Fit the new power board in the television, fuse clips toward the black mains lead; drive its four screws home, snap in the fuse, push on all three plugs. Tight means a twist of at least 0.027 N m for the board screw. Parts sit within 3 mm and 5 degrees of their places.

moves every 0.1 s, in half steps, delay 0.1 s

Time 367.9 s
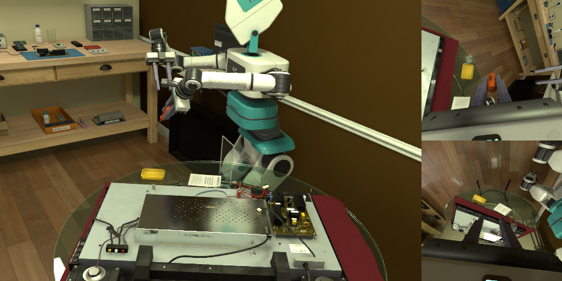C524 R455638689520582446594500535046e462629781 L463642621458574553473435571022e567594589

L516494442505470481500
L519494441507468481500
L521496441507468481500
L520498443504468483500e514506495
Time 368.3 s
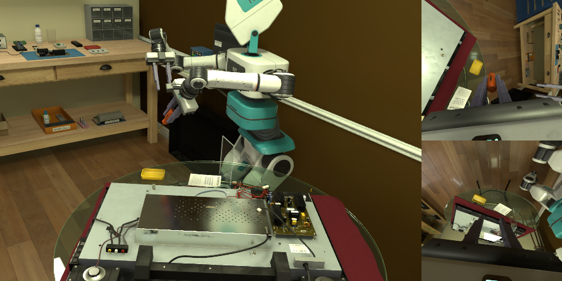C524 R455638689520582446594500535046e462629781 L467641608458578546448437558022e570594588

L522500444504468483500e516512494
L525500442506468483500e513502497
L526502445506468483500e515504498
L526500445506468485500e514512495
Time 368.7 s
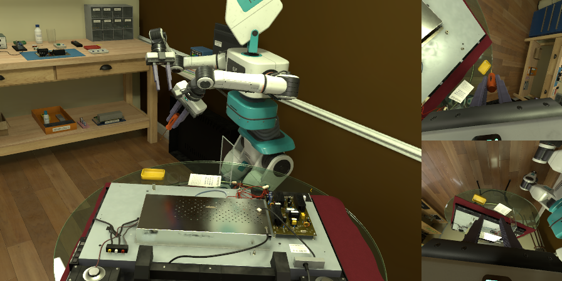C524 R455638689520582446594500535046e462629781 L473641596457581539428443540022e574596587

L528500445506468485500
L530502446506468483500
L532500448506468485500
L534500447506468485500
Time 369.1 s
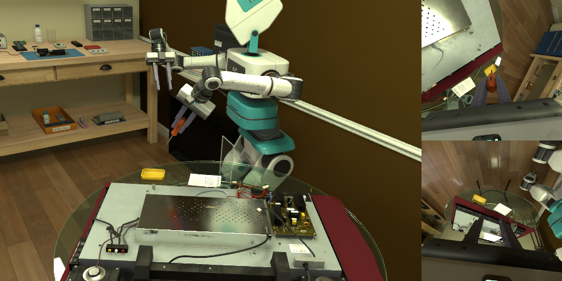C524 R455638689520582446594500535046e462629781 L479641584458585533415451517022e577597587

L536502447506468485500
L535502449506466485500
L537500451505466487500
L539500452507466487500
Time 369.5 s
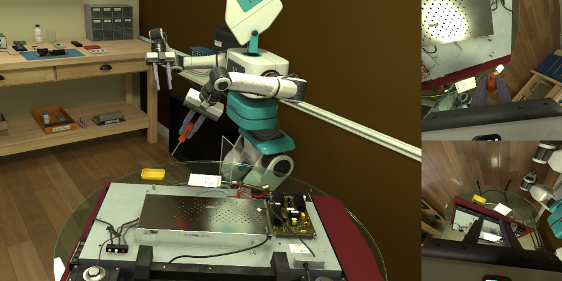C524 R455638689520582446594500535046e462629781 L487642572460588526409460492022e581598586

L541502451507466487500
L541502452505466487500
L542500455505468487500
L544500455505468487500e511510499
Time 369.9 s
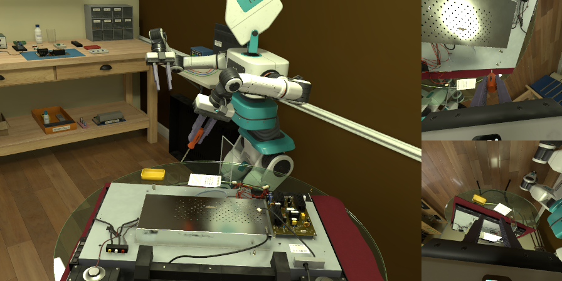C524 R455638689520582446594500535046e462629781 L496642562462590521411470466022e584599586

L546500456507466487500e507516496
L548502456507464487500e511510499
L548502458505466489500
L547500460505466489500
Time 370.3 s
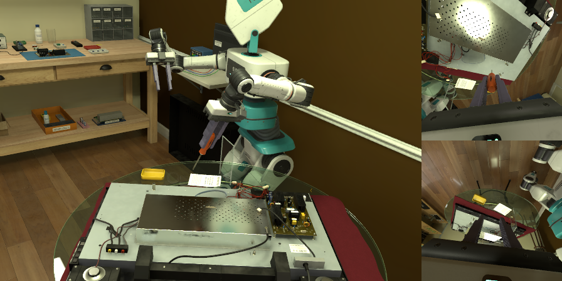C524 R455638689520582446594500535046e462629781 L507642552465593516421480442022e587601586

L549500459505466489500
L551500461505466489500
L552500464505466489500
L554502464505464489500
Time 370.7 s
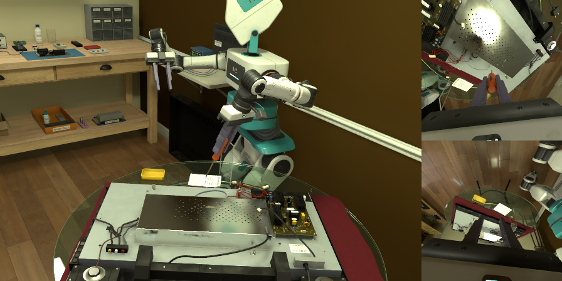C524 R455638689520582446594500535046e462629781 L518642543470595511438489423022e589602586

L554502464504464491500
L554502466506466491500
L555504468506466491500
L557504469504464491500
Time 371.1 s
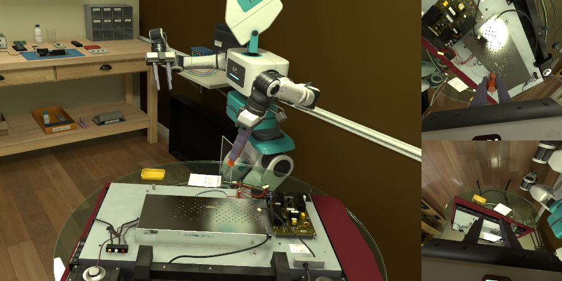C524 R455638689520582446594500535046e462629781 L530643535473596508460496408022e592604586

L559504471503464488500
L558506473504466491500
L558508473504466491500
L560508474504464491500
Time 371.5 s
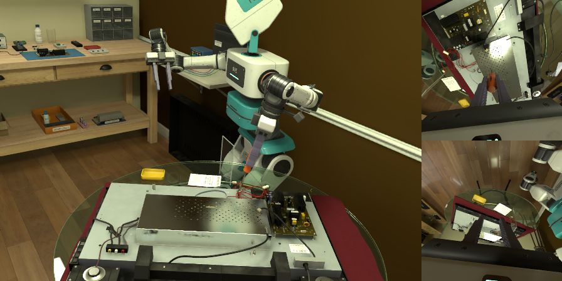C524 R455638689520582446594500535046e462629781 L543644529479598504487501401022e594605586

L562506476502464490500
L561508478502464490500
L561510478504464491500
L563510481504466493500
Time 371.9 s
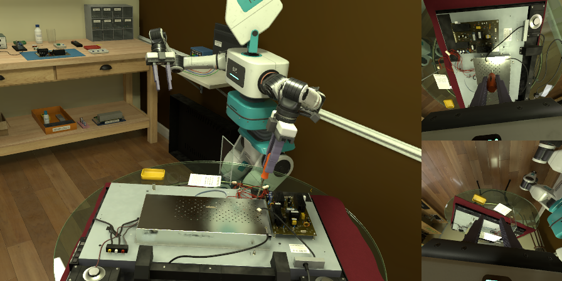C524 R455638689520582446594500535046e462629781 L557646524484599502515504401022e596607586

L564510483502466492500
L566510484502464490500
L564512485502464490500
L565514487502464492500
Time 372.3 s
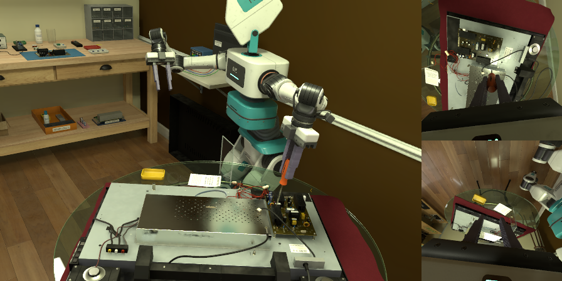C524 R455638689520582446594500535046e462629781 L571648520490599501541505409022e599609587

L567516488502464492500
L566516490502464492500
L564518491500464492500
L566518492500466490500
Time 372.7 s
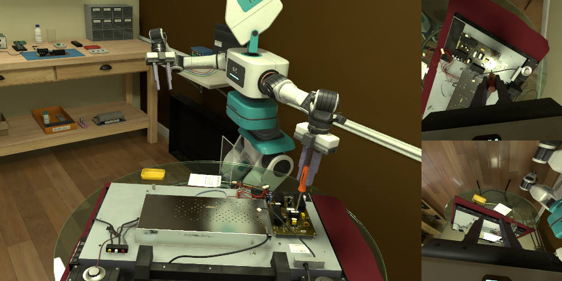C524 R455638689520582446594500535046e462629781 L586652518495600499565503424022e602612587

L565522494502466492500
L553534495501470494500
L540548496500478494500
L523548498
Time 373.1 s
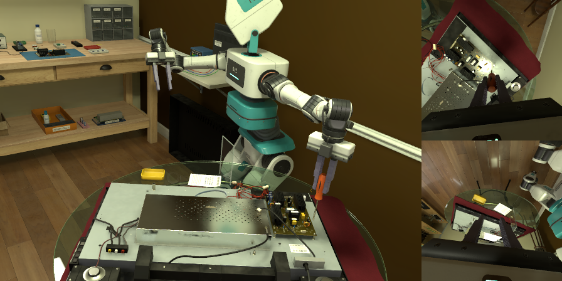C524 R455638689520582446594500535046e462629781 L598660516500600500580500441022e604616588

L507536498500498498500
L498518500
hold
L500500500
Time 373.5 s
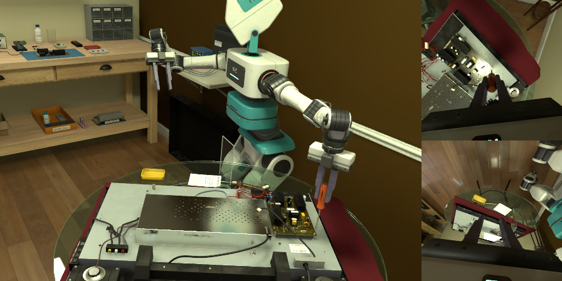C524 R455638689520582447594500535046e462629781 L599665516501600500581499441022e605619588

hold
hold
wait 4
L498508500
L498516500
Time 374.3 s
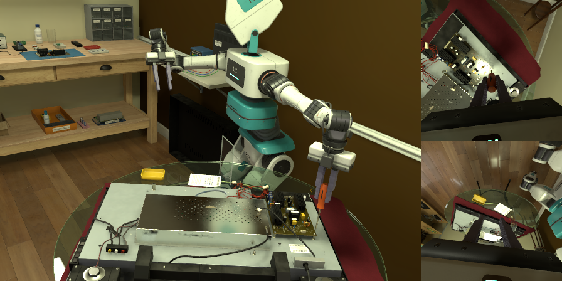C524 R455638689520582446594500535046e462629781 L599666516501600500581499441022e605619588

L498516500
L498512501500500502500
L500508502
L502508500
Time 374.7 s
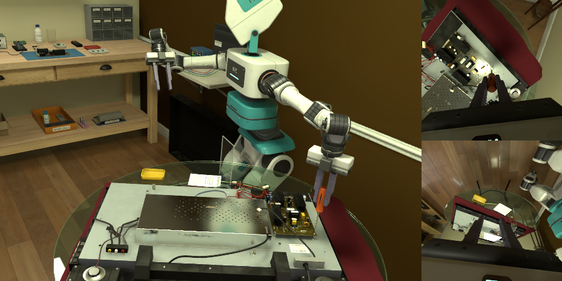C524 R455638689520582447594500535046e462629781 L598669516500600500581500441022e606621588

L500508500
L500512500500508500500
L500514500500546500500
L502512499502586500500
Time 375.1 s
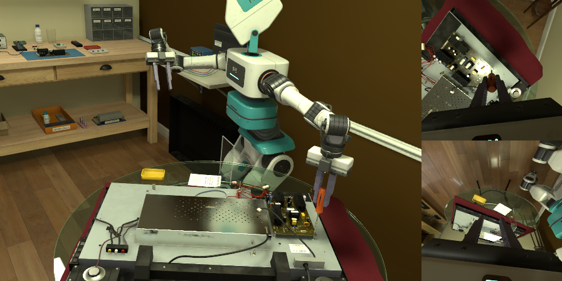C524 R455638690520582446594500535046e462629781 L598669516501600499571499430022e607622589

L502512499502604500500
L502512499502608500500
L502512499500610500500
L502512499500610502500
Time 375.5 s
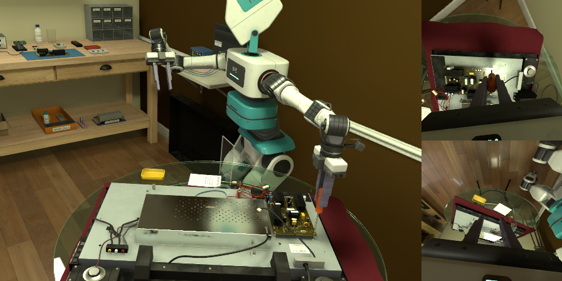C524 R455638690520582446594500535046e462629781 L598669516501600500498500400022e607620588

L502512499501610502500
L500512498502610500500
L500512498500610500500
L500512498500610502500e503512503
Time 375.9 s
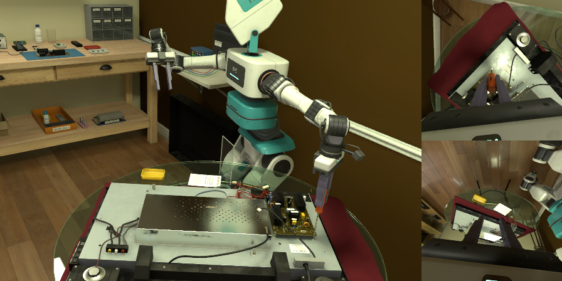C524 R455638690520582446594500535046e462629781 L598669516502600500425501434022e607620588

L502512499501610502500
L500512498501608502500
L500512498501608502500
L500512498501610502500
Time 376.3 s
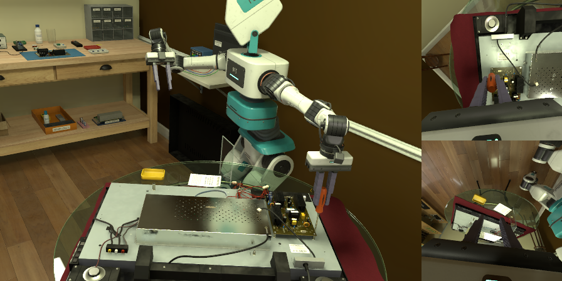C524 R455638690520582446594500535046e462629781 L598669516502600500401502511022e606620588

L500512498501610504500
L500512498501610504500
L500512500501610502500
L500512500501610502500
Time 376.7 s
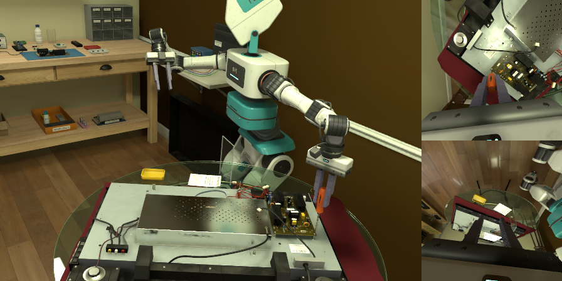C524 R455638690520582446594500535046e462629781 L598669516502600500442501581022e607620589

Re502500500 L500512500501610502500e502510500
L500512500503610503500
L500512500503612503500
L502512500501610502500
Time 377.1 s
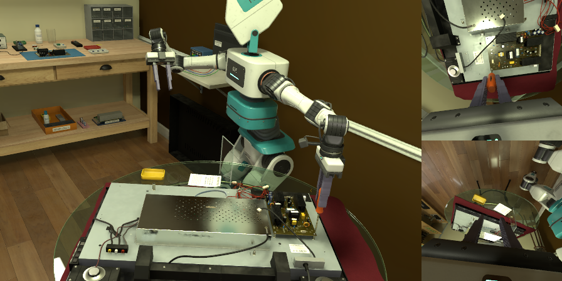C524 R455638689520582446594500535046e462629781 L598669516502600499521500598022e607620589

L502512500501610502500
L502512500503610503500
L500512500504608501500
L500512500502602500500
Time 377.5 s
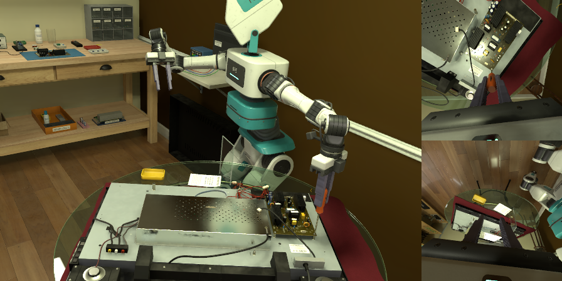C524 R455638690520582446594500535046e462629781 L598669516501600499586499551022e607620589

L502512500501564502500
L502512500501522502500
hold
hold
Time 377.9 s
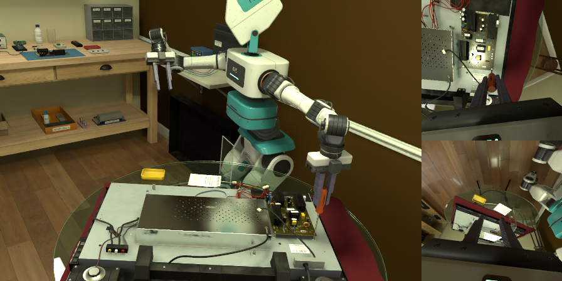C524 R455638690520582446594500535046e462629781 L598669516501600499597499525022e608620589

L502504499
L502496499501492502500
L500494500501454502500
L500496502500414500500
